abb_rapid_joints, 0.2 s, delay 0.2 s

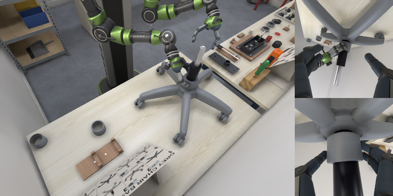R joints -48 14 88 -48 -68 -61, 560 186 195, 53 49 -69, -67 74 1, 70, tips 0 -43 145, 12 44 146, -12 44 146. L joints 50 -10 128 42 -81 -158, 421 355 276, 44 -63 -64, 74 66 -14, 95, tips 0 57 146, 12 -56 147, -12 -55 147. Torso joints 656. Base. Camera 967 -295 855, -49 28 -83, 44 90 4
T_ROB_R: MoveAbsJ [-48.2,13.6,87.5,-48.4,-68.2,-60.8], vmax, fine, tool0;
T_ROB_R: g_MoveTo 69.8;
T_ROB_R: Set_thumb [0.0,-43.0,145.0];
T_ROB_R: Set_index [11.5,43.7,146.4];
T_ROB_R: Set_middle [-11.5,44.1,146.5];
T_ROB_L: MoveAbsJ [50.3,-9.6,127.6,42.2,-81.3,-158.5], vmax, fine, tool0;
T_ROB_L: g_MoveTo 95.3;
T_ROB_L: Set_thumb [0.0,56.7,145.5];
T_ROB_L: Set_index [11.5,-55.8,146.7];
T_ROB_L: Set_middle [-11.5,-55.5,146.6];
Set_torso [655.8];
Set_base [0.0,0.0,0.0];

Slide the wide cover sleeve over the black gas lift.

T_ROB_R: MoveAbsJ [-48.3,13.5,84.8,-49.3,-66.4,-58.5], vmax, fine, tool0;
T_ROB_R: g_MoveTo 55.0;
T_ROB_R: Set_thumb [0.0,-17.8,140.2];
T_ROB_R: Set_index [11.5,21.6,143.4];
T_ROB_R: Set_middle [-11.5,22.1,143.5];
T_ROB_L: g_MoveTo 95.8;
T_ROB_L: Set_thumb [0.0,56.8,145.3];
T_ROB_L: Set_index [11.5,-55.8,146.6];
T_ROB_L: Set_middle [-11.5,-56.1,146.3];
